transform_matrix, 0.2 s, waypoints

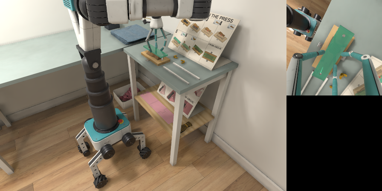R 445 -32 862, 0 0 -100, 100 -4 0, 58, tips 0 -43 199, 26 18 198, -26 18 198. Base. Camera -246 -922 1382, 41 65 -63, 82 -57 -5
matrix: 0.040 0.999 -0.002 0.445 0.999 -0.040 0.001 -0.032 0.001 -0.002 -1.000 0.862; gripper: 0.058; thumb: 0.000 -0.043 0.199; index: 0.026 0.018 0.198; middle: -0.026 0.018 0.198
base: 0.000 0.000 0.000

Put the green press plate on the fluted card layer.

matrix: 0.031 0.999 -0.014 0.444 1.000 -0.031 0.005 -0.031 0.005 -0.015 -1.000 0.850; gripper: 0.043; thumb: 0.000 -0.025 0.197; index: 0.021 0.005 0.196; middle: -0.023 0.005 0.196
